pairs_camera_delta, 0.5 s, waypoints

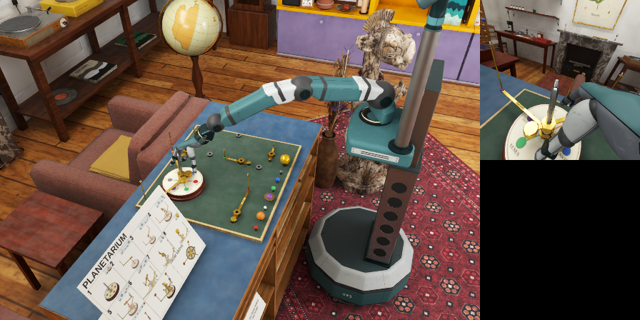R -236 28 1699, -16 96 24, -92 -23 33, 65, tips 15 -9 124, 15 98 126, 6 44 74. Base. Camera 1241, -4 -75 -66

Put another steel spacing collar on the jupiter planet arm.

position x=+45 y=-112 z=+33 rotation rx=+0.2 ry=+4.8 rz=+4.8 grip=-32 thumb thumb_x=+0 thumb_y=+24 thumb_z=-15 index index_x=+1 index_y=-20 index_z=-18 middle middle_x=+0 middle_y=+0 middle_z=+0 | base forward=+0 left=+0 turn_left=+0.0
